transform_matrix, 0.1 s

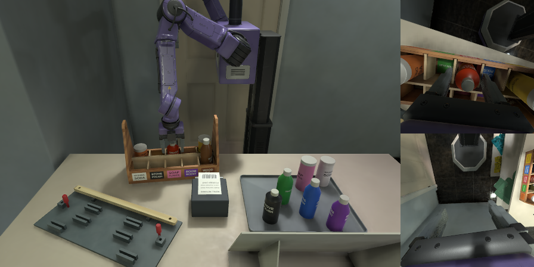R 345 -48 421, 0 0 -100, -13 99 0, 94. L 331 421 82, 2 -16 -99, -99 -11 0, 67. Base. Camera 206 1292 640, 1 -87 -49, -100 -1 -1
right matrix: -0.991 -0.134 0.003 0.345 -0.134 0.991 0.003 -0.048 -0.003 0.002 -1.000 0.421; gripper: 0.094
left matrix: 0.109 -0.994 0.018 0.331 -0.982 -0.110 -0.155 0.421 0.157 -0.001 -0.988 0.082; gripper: 0.067
base: 0.000 0.000 0.000

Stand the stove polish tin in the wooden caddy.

right matrix: -0.991 -0.134 0.003 0.345 -0.134 0.991 0.003 -0.048 -0.004 0.002 -1.000 0.421
left matrix: 0.109 -0.994 0.019 0.321 -0.982 -0.110 -0.155 0.435 0.157 -0.001 -0.988 0.116
